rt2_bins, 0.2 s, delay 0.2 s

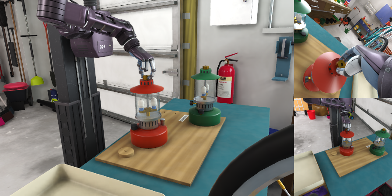R 443 -175 1111, -1 1 -100, 100 -8 -1, 20, tips 13 23 104, 20 55 106, 5 56 105, -8 33 49, -18 34 44. Base. Camera 870 -968 1281, -46 84 -28, 88 47 -4

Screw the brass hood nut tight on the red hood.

0 128 128 128 128 128 127 240 128 128 128 128 128 128 128 128 128 128 128 128 128 128 128 128 128 128
